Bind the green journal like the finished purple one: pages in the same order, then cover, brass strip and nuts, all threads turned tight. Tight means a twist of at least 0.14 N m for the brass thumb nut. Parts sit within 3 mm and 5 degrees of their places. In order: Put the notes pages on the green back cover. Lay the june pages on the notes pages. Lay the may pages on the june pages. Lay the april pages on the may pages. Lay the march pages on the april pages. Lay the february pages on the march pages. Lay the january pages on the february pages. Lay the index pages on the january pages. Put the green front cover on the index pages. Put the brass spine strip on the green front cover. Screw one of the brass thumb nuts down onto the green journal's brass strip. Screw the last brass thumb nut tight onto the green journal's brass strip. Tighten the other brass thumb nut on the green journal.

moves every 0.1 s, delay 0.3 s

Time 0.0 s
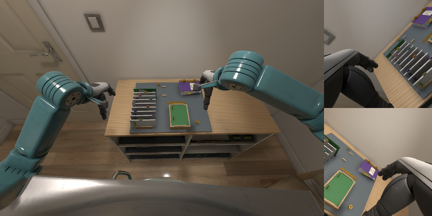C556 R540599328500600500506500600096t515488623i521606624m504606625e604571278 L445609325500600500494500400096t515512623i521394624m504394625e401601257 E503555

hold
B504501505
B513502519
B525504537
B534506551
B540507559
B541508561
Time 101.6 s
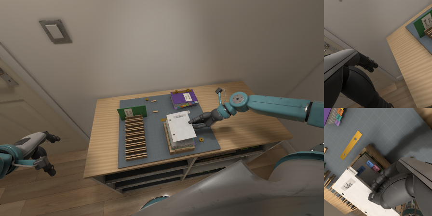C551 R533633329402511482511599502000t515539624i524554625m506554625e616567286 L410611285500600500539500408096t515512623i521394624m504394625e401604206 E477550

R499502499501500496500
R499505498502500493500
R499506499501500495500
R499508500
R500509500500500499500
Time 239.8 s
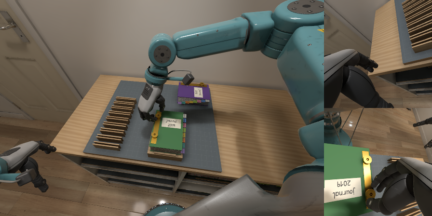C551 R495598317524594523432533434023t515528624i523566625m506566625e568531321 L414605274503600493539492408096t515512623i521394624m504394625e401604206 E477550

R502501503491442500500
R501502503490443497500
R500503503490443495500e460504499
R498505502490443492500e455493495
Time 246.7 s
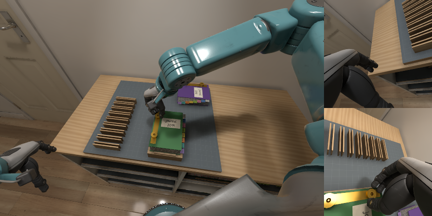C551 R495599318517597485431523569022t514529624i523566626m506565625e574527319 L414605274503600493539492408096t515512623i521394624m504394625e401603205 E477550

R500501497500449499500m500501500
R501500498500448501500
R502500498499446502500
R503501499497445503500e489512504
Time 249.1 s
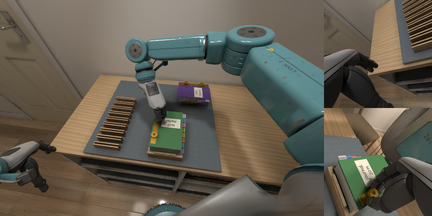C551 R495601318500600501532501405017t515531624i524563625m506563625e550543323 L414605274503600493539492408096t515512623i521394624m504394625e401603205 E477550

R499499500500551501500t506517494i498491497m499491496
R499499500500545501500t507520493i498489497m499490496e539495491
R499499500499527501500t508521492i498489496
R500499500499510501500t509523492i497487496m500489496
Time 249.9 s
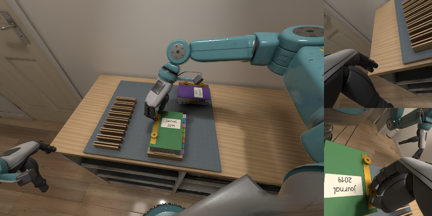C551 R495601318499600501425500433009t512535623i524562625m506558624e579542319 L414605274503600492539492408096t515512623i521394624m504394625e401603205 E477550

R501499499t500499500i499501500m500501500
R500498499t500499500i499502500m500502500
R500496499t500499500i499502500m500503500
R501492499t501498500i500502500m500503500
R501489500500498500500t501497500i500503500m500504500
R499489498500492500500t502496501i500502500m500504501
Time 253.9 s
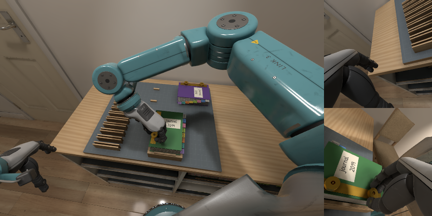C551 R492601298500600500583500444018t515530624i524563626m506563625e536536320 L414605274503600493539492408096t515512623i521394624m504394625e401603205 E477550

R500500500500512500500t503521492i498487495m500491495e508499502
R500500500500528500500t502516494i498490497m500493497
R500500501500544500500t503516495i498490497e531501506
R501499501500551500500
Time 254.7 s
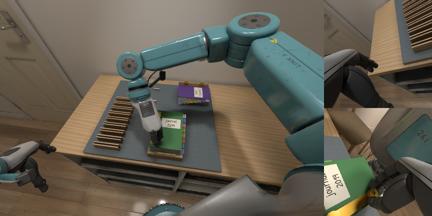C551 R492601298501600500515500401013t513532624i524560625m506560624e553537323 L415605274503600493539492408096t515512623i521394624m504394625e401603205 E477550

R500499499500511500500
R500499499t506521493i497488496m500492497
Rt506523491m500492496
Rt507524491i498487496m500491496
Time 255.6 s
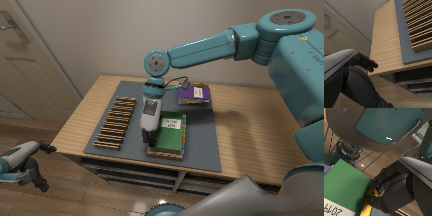C551 R492601298501600500469500405013t513532624i524560626m506559625e564536322 L414605274503600492539492408096t515512623i521394624m504394625e401603205 E477550

R500497500500481500500t500498500i500502500m500502500
R500497500500463500500t500497500i500502500m500503500e468501502
R499498500500450500500i500503500m500504500
R499499500500446500500t501498500i500504500e454500497
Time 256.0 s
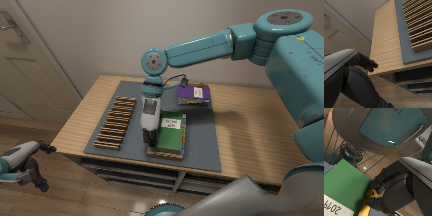C551 R493600298501600500485500401017t513530624i524562626m506561625e561536323 L414605274503600493539492408096t515512623i521394624m504394625e401603205 E477550

R500502500500446500500t502499500m500502500
R500504499500446500500t502500500i500501499e462499493
R499505500500458500500m500501500e472498494
R500503500501480499500
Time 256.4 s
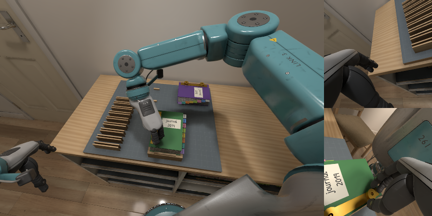C551 R493600298500600500558500418023t513527624i524566626m506565625e543537322 L414605274503600493539492408096t515512623i521394624m504394625e401603205 E477550

hold
R500500500500500500500
hold
hold
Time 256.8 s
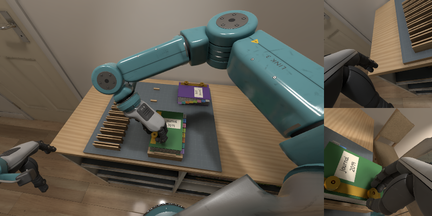C551 R493601298501600500584499446023t514527624i524566625m506566625e535536320 L415605274503600492539492408096t515512623i521394624m504394625e401603206 E477550

R500500500500502501500t501504500i500496500m500496500
R500501500500503501500
R500501500500504501500t501504500m500496500
R500500500500505500500t500504500i500496500m500496500
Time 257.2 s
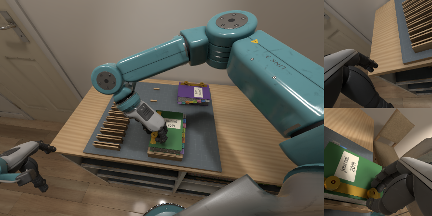C551 R492601298501600500584499446023t514528624i524566625m506566625e535536320 L415605274503600493539492408096t515512623i521394624m504394625e401603206 E477550

R500500500500507500500t500502500i499499500m500499500
R500500500500512500500t501509497i499496498m500496498
R499500501500528500500t502516494i498493497m500494496e518502504
R499500501500544500500t502517494i498492497m500493497e528500505
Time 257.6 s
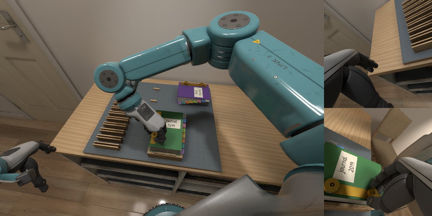C551 R492601298500600500580500440016t515531624i524562625m506561625e537536321 L415605274503600493539492408096t515512623i521394624m504394625e401603206 E477550

R500500500500552500500t503516495i498490497m500493497
R500500500500553500500t504514496e544500504
R500500500499552500500
R500499500499548501500e544496498
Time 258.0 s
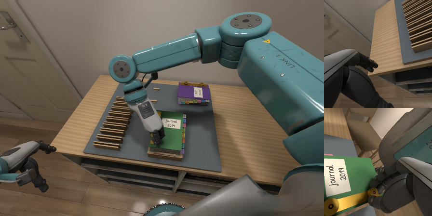C551 R492601298500600500543500410013t513534623i524563625m506561624e544537322 L414605274503600493539492408096t515512623i521394624m504394625e401603205 E477550

R501499500500530501500t507516495
R501499499500511500500t509518494i498489497m499494498
Rt511521492i498488496
Rt512522491m499493497
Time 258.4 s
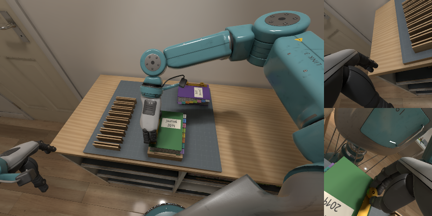C551 R492601298499600500470500404011t510534623i524561625m506558623e564536322 L414605274503600493539492408096t515512623i521394624m504394625e401603205 E477550

Rt509517494i498491497m500496498
R501499499t503505499i499497499m500499499
R501498499t500499500i499501500m500501500
R501497499t500498500i499502500m500502500
R500495499t501498500i499502500m500502500
R500492500t501498500i500502500m500503500
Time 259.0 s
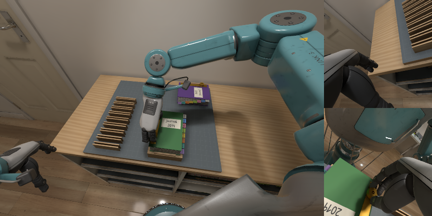C551 R492601298500600500469500405010t509534623i525561625m506558623e565536322 L414605274503600492539492408096t515512623i521394624m504394625e401603205 E477550

R501488500t502494500i500505500m500507500
R502483500500501500500t503488501i500511500m501513501
R503478500500503500500t504484501i500515500m501517502
R509475501500508500500t504482501i500517500m501518501
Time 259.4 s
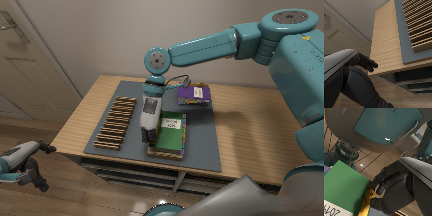C551 R492598298500600500469500405016t509532623i524564625m506560623e565534322 L414605274503600493539492408096t515512623i521394624m504394625e401603205 E477550

R515475502500513500500i500511500m500513501e528485492
R519481502500515500500e533488490
R520486502500516500500t501497500e535491488
R520489502499517500500
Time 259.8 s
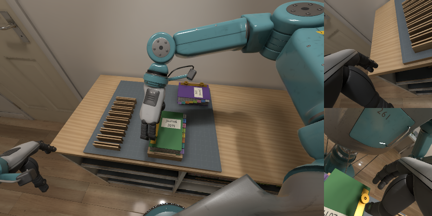C551 R495589298500600500461500408051t514514624i524581625m507580625e573529320 L415605274503600493539492408096t515512623i521394624m504394625e401603205 E477550

R520489501500517500500
R520490501500517500500
R520490502500517500500
R519490502500516500500
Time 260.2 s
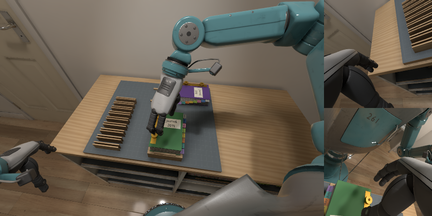C551 R504583299499600500440500420060t515509624i524584625m506584625e588527314 L414605274503600493539492408096t515512623i521394624m504394625e401603205 E477550

R518490501499515499500
R515492501499512499500
R511495501500509500500
R505497501500505500500
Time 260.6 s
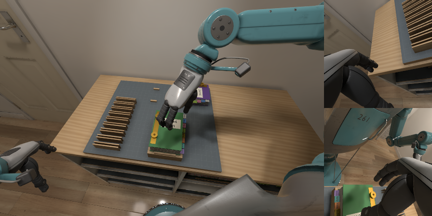C551 R511579299499600501424500435060t515509624i524584625m506584625e598527308 L414605274503600493539492408096t515512623i521394624m504394625e401603205 E477550

hold
hold
hold
hold
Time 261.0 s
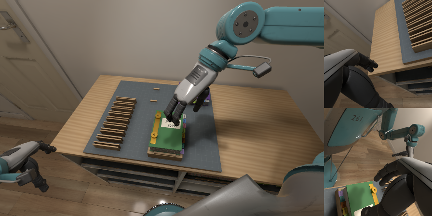C551 R516576300500600500415500447060t515509624i524584625m506584625e605529303 L414605274503600493539492408096t515512623i521394624m504394625e401603205 E477550

hold
hold
hold
hold
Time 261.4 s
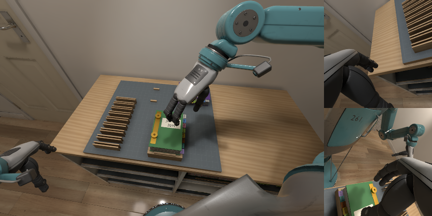C551 R516576300500600500415500447060t515509624i524584625m506584625e605529303 L414605274503600493539492408096t515512623i521394624m504394625e401603205 E477550

hold
hold
hold
hold
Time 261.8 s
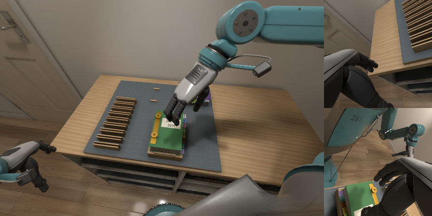C551 R516576300500600500415500447060t515509624i524584625m506584625e605528303 L414605274503600493539492408096t515512623i521394624m504394625e401603205 E477550

done
